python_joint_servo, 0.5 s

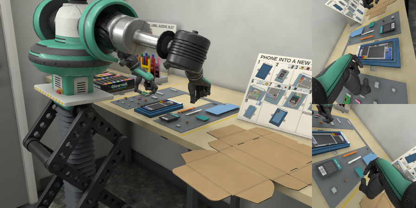R joints 35 85 -54 133 50 -43 34, 389 -231 95, 1 0 -100, 90 43 1, 2, tips 17 34 107, 18 60 108, 6 43 75, -10 40 66, -21 39 60. L joints 80 61 -104 122 56 -39 22, 394 107 51, -1 4 -100, -62 78 3, 23, tips 16 -21 107, 17 -73 108, 6 -43 74, -10 -40 66, -21 -39 60. Torso joints 306. Base. Camera -533 -1125 522, 59 74 -32, 78 -63 -1
right.servo_j([0.613, 1.487, -0.948, 2.322, 0.877, -0.748, 0.592])
right.gripper.move(0.002)
right.move_thumb(0.017, 0.034, 0.107)
right.move_index(0.018, 0.060, 0.108)
right.move_middle(0.006, 0.043, 0.075)
right.move_ring(-0.010, 0.040, 0.066)
right.move_little(-0.021, 0.039, 0.060)
left.servo_j([1.391, 1.061, -1.812, 2.135, 0.971, -0.679, 0.384])
left.gripper.move(0.023)
left.move_thumb(0.016, -0.021, 0.107)
left.move_index(0.017, -0.073, 0.108)
left.move_middle(0.006, -0.043, 0.074)
left.move_ring(-0.010, -0.040, 0.066)
left.move_little(-0.021, -0.039, 0.060)
torso.move(0.306)
base.move(0.000, 0.000, 0.000)

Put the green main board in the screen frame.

right.servo_j([0.613, 1.486, -0.948, 2.322, 0.877, -0.749, 0.592])
right.gripper.move(0.003)
right.move_thumb(0.017, 0.033, 0.107)
right.move_index(0.018, 0.059, 0.108)
right.move_middle(0.006, 0.044, 0.074)
right.move_ring(-0.009, 0.040, 0.066)
left.servo_j([1.312, 1.133, -1.729, 2.107, 0.760, -0.756, 0.756])
left.move_thumb(0.017, -0.021, 0.107)
left.move_index(0.016, -0.073, 0.108)
left.move_middle(0.006, -0.043, 0.075)
left.move_little(-0.021, -0.039, 0.059)
